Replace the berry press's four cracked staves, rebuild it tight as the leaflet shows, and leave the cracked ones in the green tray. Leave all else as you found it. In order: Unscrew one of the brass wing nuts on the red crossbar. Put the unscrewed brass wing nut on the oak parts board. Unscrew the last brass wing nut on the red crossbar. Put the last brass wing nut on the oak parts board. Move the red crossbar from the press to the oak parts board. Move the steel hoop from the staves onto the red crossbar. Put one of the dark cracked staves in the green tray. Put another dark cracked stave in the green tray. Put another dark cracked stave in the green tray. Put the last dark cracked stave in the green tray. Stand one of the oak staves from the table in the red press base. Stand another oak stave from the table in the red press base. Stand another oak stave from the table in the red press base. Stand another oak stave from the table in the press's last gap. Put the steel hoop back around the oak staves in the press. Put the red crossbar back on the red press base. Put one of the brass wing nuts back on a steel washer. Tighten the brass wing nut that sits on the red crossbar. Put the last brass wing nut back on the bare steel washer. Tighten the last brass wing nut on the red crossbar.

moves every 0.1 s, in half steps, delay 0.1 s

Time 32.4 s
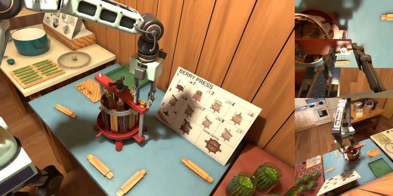C541 R506622390500600500592500461042e425531365

R500496500500420500500
R500474500500450500500
R498450502
R493440509500498500500
R488442523
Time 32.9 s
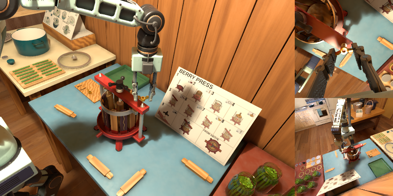C541 R506615391500600500600500508042e425530362

R471450553
R451460586
R439478604500500500500
R437496610502504500500
R437516608502524500500
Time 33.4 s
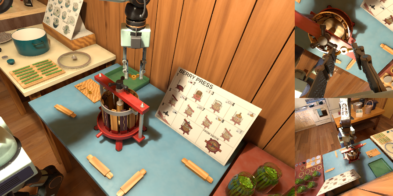C541 R494604411501600500600499507042e420528365

R437530606502548500500e480508544
R436542602502564500500
R436550598502572500500
R439558592502574500500
R439564590502572500500
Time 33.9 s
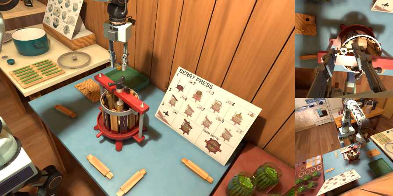C541 R477615440501600501590499456042e414531377

R437570588502572500500
R435572586502572500500
R438572580502570500500
R438574580502572500500
R436578578500572500500
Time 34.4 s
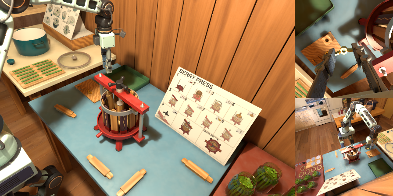C541 R459635463501600501542500409042e409539393

R434578578500570500500
R436578576502562500500
R436580574502554500500
R435584572500538500500
R437584568500520500500
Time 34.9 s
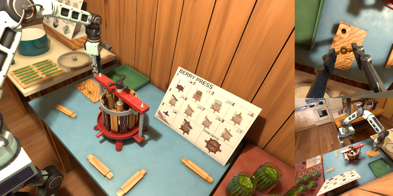C541 R441657484500600500485500401042e402554411

R444588561502512500500
R455588550502506500500
R473572531502502502500
R489548513
R500520502
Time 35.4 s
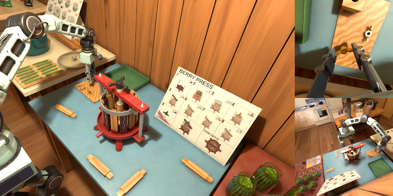C541 R429679498500600499477499403042e398574423

hold
hold
hold
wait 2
R498514500
R494528499
